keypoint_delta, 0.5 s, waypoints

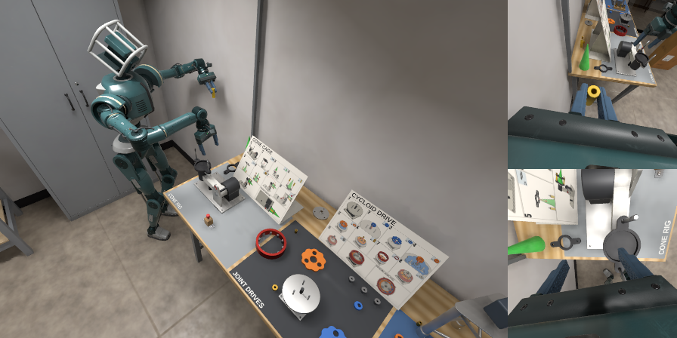R -196 850 1091, 19 98 -5, -60 8 -80, 91. L -227 737 1550, 49 58 -65, -80 1 -60, 19. Base. Camera 1088, 3 67 74, 100 -5 0

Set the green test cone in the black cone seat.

R524543570540467511608476490 L500500500508499506492499494 B500500500
